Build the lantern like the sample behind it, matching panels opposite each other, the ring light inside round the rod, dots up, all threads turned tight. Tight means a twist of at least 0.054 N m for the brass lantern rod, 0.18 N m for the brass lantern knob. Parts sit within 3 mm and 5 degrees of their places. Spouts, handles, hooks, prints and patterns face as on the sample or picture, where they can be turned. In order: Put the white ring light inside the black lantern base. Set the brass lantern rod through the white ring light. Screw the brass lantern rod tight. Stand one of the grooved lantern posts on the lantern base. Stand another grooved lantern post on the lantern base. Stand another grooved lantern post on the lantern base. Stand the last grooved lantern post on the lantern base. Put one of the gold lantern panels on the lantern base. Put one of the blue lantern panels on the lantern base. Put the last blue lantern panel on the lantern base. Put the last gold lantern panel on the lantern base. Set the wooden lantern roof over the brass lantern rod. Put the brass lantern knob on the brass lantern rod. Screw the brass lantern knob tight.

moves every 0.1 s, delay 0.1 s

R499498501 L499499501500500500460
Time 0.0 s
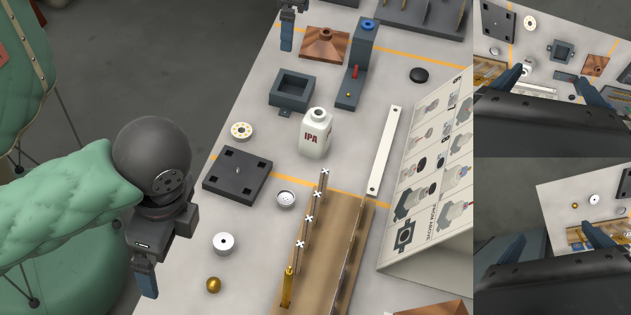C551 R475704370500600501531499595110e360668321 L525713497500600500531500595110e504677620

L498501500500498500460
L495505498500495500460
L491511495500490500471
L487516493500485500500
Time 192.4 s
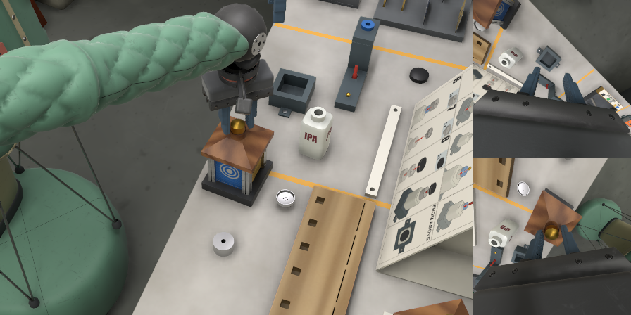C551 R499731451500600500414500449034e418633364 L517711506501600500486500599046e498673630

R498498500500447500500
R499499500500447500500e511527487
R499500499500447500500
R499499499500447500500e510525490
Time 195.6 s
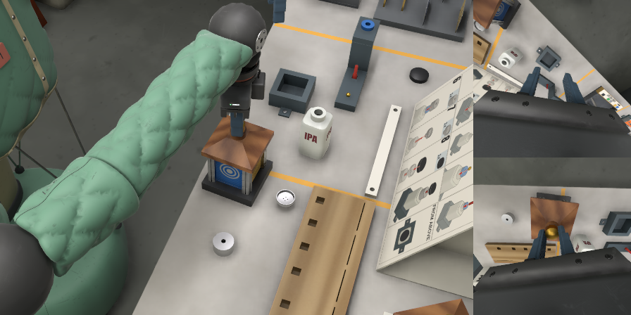C551 R499731452501600500519500598024e428672347 L517711506501600500486500599046e497673630

R498501500501552500500
R498501500500553500500e500489505
R498502500500553500500
R498502500501552500500e500490505
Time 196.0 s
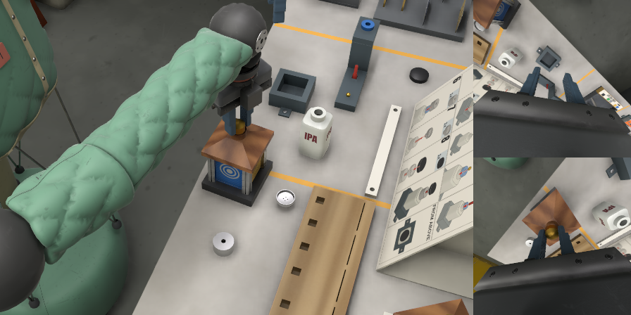C551 R499731452500600500589500546024e426664349 L517711506501600500486500599046e497673630

R498502500501552499500
R498503500500552499500e500488506
R498503500500553500500
R499503500500553500500e500487507
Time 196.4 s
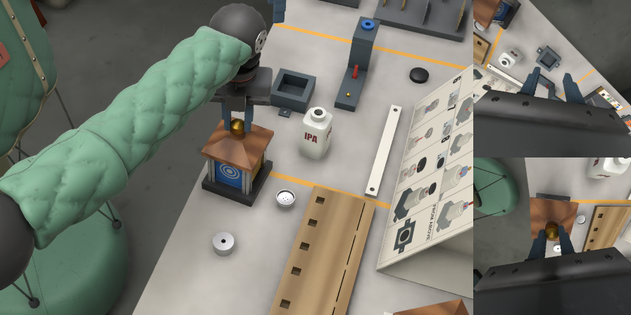C551 R499731452500600500595500470024e425657351 L517711506501600500486500599046e498673630

R499503500500552500500
R498504500500552500500e500487508
R498504500500553499500e500485509
R499504500500553499500e500485509
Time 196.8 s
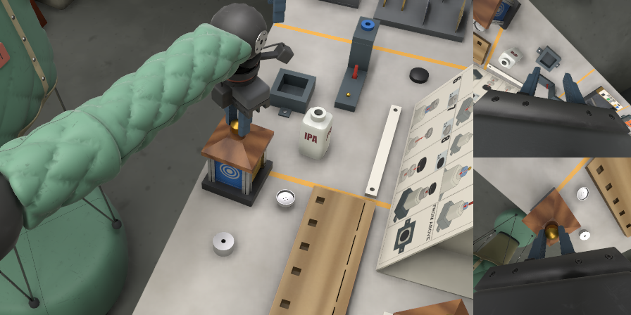C551 R499731452500600500554500416025e423652353 L517711506501600500486500599046e498673630

R498504500500552500500e501485510
R498504500500552500500e501485512
R498504500500553500500e500484513
R498504500500547500500e501486512
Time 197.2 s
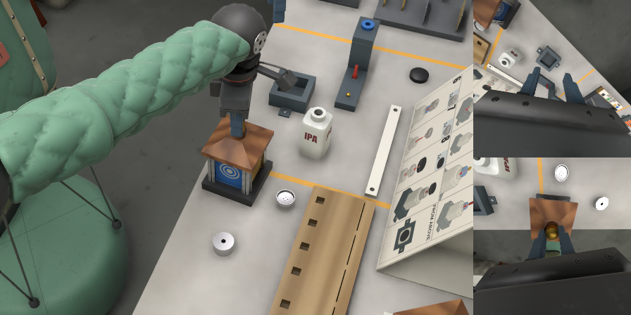C551 R499731452500600500478500402025e421643357 L517711506501600500486500599046e498673630

R498504500500540500500e502488511
R498504500500532500500e503490510
R498504499500525500500e504494508
R498504499500514500500e505499505
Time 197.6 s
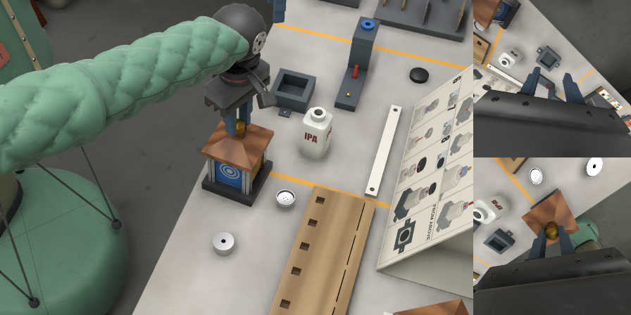C551 R499731452500600500424500435025e419634363 L517711507501600500486500599046e498673630

Re506503503
hold
hold
R498504500501524500500
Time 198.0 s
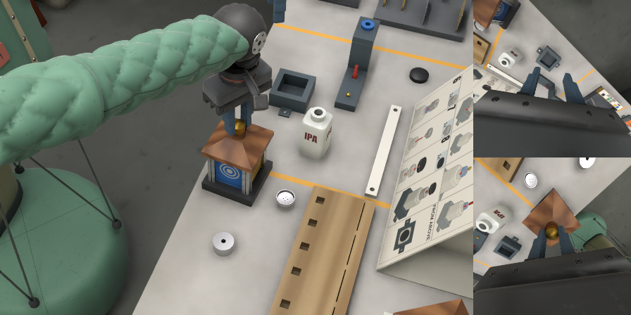C551 R499731452500600500419500441024e419634363 L517711507501600500486500599046e498673630

R498504500501543500500e502486515
R498504499500532500500
R498504499500513500500
hold
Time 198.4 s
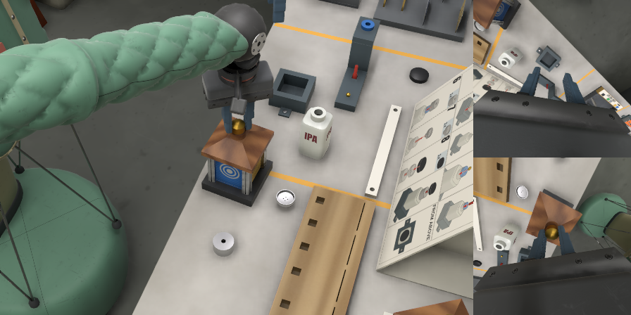C551 R499731452501600500402500478024e417628367 L517711507501600500486501599046e498673630

hold
R499499499500500500500
hold
hold
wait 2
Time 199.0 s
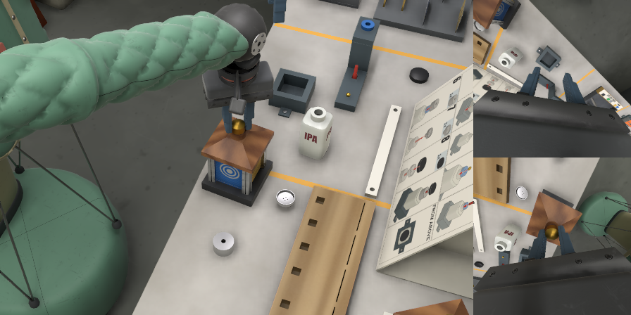C551 R499731452500600500402500479024e417628367 L517711507501600500486500599046e498673630

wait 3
R498499499500500500522
hold
hold
R499498500
hold
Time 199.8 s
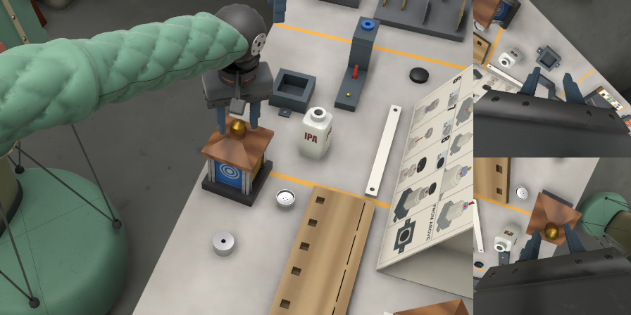C551 R499731451500600500402500479046e417628367 L517711506501600500486500599046e498673630

hold
hold
R498497499
R498493499500501500500
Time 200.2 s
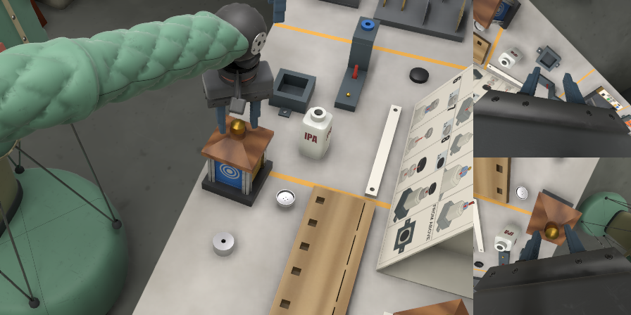C551 R499731452500600500402500479046e417628367 L517711507501600500486500599046e498673630

R497482499
R495471496
R489465489
R482465481
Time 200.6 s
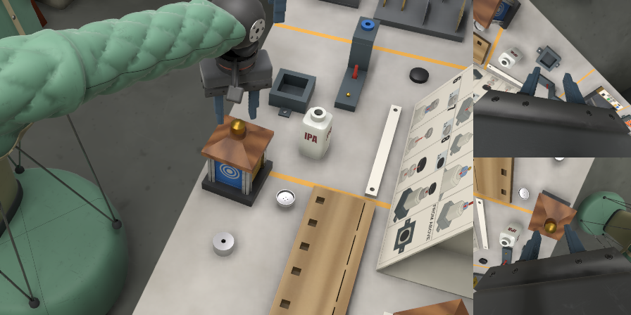C551 R498722450500600500402500480046e413626366 L517711507501600500486501599046e498673630

R476468475
R474472472
R475478474e471502482
R478483478e476503486
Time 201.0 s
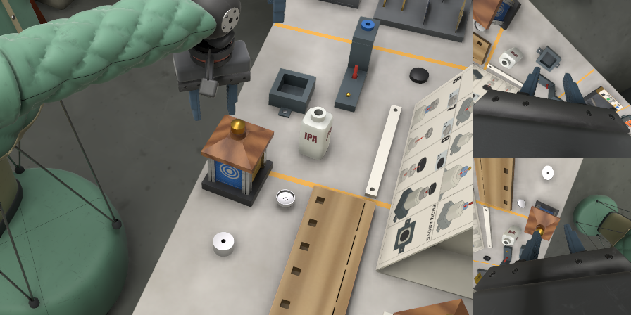C551 R487708438501600500402501479046e394625356 L517711506501600500486500599046e497673630

R484489485e486504490
R490493490
hold
R498498499
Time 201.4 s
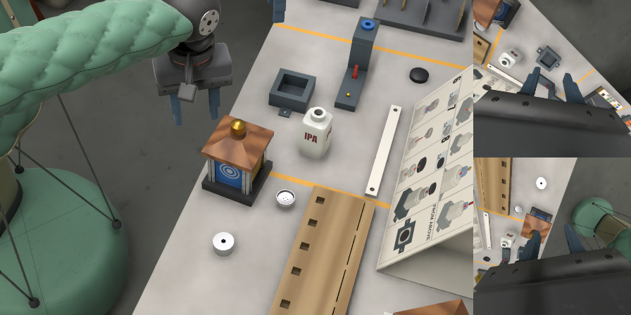C551 R482705434500600500402500479046e388625352 L517711506501600500486500599046e498673630

R499499500
hold
hold
hold
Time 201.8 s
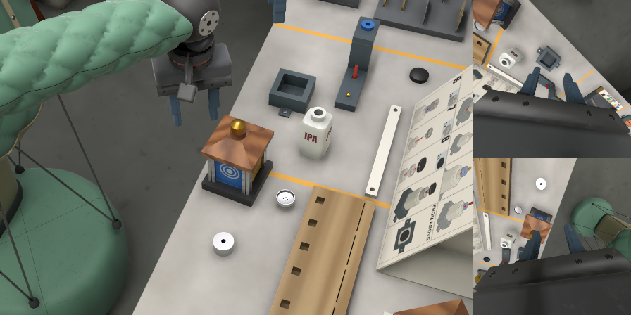C551 R482705434500600500402500479046e388625352 L517711506501600500486500599046e498673630

hold
hold
hold
hold
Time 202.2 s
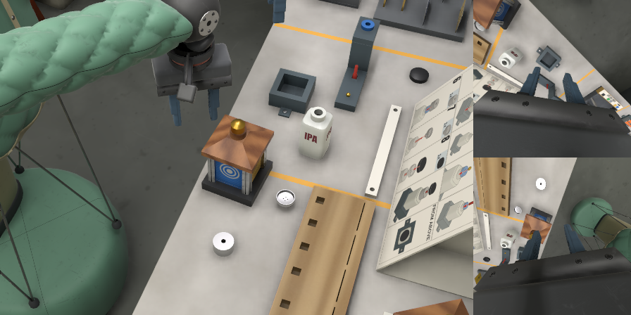C551 R482705434500600500402500479046e388625352 L517711506501600500486500599046e498673630

done
